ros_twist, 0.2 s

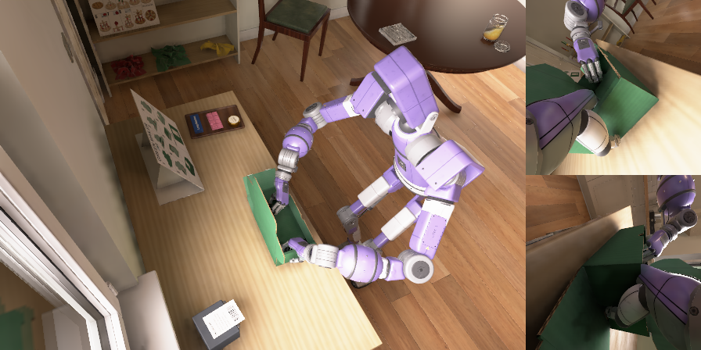R 550 -114 22, 69 -4 -72, 5 100 0, 0, tips 18 43 122, 20 57 125, 4 56 124, -12 55 121. L 565 113 23, 37 -3 -93, 5 100 -1, 5, tips 14 -39 122, 20 -59 124, 4 -60 123, -12 -61 121. Base. Camera 962 622 1377, -27 -53 -80, -90 42 3

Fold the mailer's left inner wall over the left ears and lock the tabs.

right_twist: {linear: {x: 0.001, y: 0.002, z: 0.000}, angular: {x: 0.00, y: 0.00, z: 0.00}}
right_gripper: {position: 0.000}
right_thumb: {thumb_x: -0.001, thumb_y: -0.006, thumb_z: 0.001}
right_index: {index_x: 0.000, index_y: 0.000, index_z: 0.000}
right_middle: {middle_x: 0.000, middle_y: 0.000, middle_z: 0.000}
right_ring: {ring_x: 0.000, ring_y: 0.000, ring_z: 0.000}
left_twist: {linear: {x: -0.004, y: 0.000, z: -0.001}, angular: {x: -0.09, y: -0.68, z: 0.01}}
left_gripper: {position: 0.000}
left_thumb: {thumb_x: 0.003, thumb_y: 0.004, thumb_z: 0.005}
left_index: {index_x: 0.000, index_y: 0.000, index_z: 0.000}
left_middle: {middle_x: 0.000, middle_y: 0.000, middle_z: 0.000}
left_ring: {ring_x: 0.000, ring_y: 0.000, ring_z: 0.000}
cmd_vel: {linear: {x: 0.000, y: 0.000}, angular: {z: 0.00}}
